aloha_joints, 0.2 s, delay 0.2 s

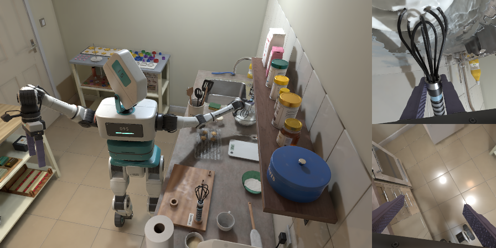R joints 154 39 -120 79 -58 97 -103, 486 -280 409, 34 0 -94, -66 -71 -25, 128. L joints -53 34 127 48 -9 -39 -143, -488 844 125, -73 60 -33, -64 -77 0, 29. Torso joints 385. Base. Camera 1213 342 1193, -79 0 -61, -3 100 4
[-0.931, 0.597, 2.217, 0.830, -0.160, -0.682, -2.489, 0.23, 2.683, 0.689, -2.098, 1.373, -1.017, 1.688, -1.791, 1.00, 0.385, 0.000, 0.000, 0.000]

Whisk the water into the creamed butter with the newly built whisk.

[-0.729, 0.492, 2.120, 1.228, -0.238, -0.897, -2.493, 0.12, 2.683, 0.691, -2.099, 1.378, -1.018, 1.686, -1.789, 1.00, 0.386, 0.000, 0.000, 0.000]
